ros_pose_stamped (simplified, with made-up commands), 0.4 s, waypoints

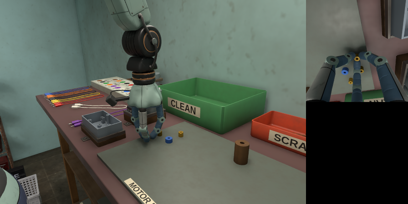R 390 25 26, 0 -1 -100, 71 70 -1, 11, tips 0 -13 147, 12 7 148, -12 7 148. Base. Camera 93 -427 300, 55 77 -31, 80 -59 -5
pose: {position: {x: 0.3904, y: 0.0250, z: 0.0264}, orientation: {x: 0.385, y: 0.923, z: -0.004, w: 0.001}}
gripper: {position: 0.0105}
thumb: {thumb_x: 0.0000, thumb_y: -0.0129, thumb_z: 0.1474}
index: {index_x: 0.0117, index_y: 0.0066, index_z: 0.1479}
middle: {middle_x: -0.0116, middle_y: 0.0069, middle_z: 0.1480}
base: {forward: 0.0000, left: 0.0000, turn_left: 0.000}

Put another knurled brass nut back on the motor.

pose: {position: {x: 0.3903, y: 0.0250, z: 0.0331}, orientation: {x: 0.386, y: 0.922, z: -0.006, w: 0.000}}
gripper: {position: 0.0000}
thumb: {thumb_x: 0.0000, thumb_y: -0.0031, thumb_z: 0.1412}
index: {index_x: -0.0015, index_y: -0.0006, index_z: 0.1393}
middle: {middle_x: 0.0018, middle_y: -0.0013, middle_z: 0.1395}
base: {forward: 0.0000, left: 0.0001, turn_left: 0.000}
